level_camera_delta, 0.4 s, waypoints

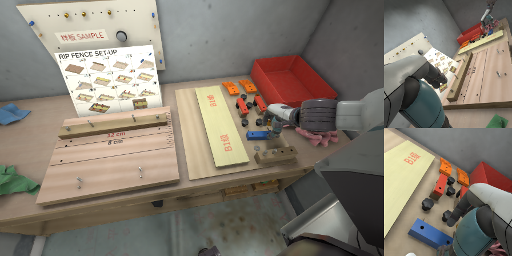R 318 570 413, 0 100 0, -4 0 100, 26, tips 21 26 153, 22 90 154, 9 54 93. L -712 417 187, 26 94 23, -71 35 -62, 119, tips 21 14 152, 30 -130 154, 6 -130 154. Base. Head -27 54. Camera 657, 0 81 59, 100 0 0

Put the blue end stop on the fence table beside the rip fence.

R487544508499500499499t500500500i500499500m500500500 L500500500i500500500m500500500 B500500500 E500500
